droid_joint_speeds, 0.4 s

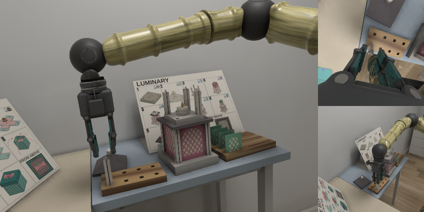R joints 111 -4 81 88 112 81 -86, 598 326 133, 0 -1 -100, -10 -99 1, 30. Torso joints 495. Camera 29 365 335, 92 -33 -20, -36 -93 -10

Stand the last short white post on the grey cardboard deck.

[-0.02, 0.00, -0.01, 0.00, -0.01, -0.02, 0.00, 0.73, 0.000]
